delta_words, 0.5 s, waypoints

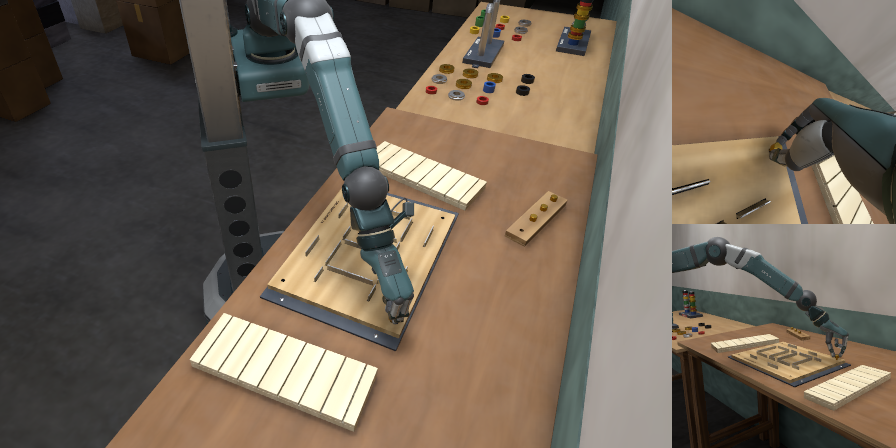R 102 726 573, 0 100 0, 34 0 -94, 2, tips 15 34 124, 16 59 125, 7 44 63. Base. Camera 769, 0 66 75, 100 0 0

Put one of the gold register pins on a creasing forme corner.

R down 13 close 2t502518494i503483494m500500500
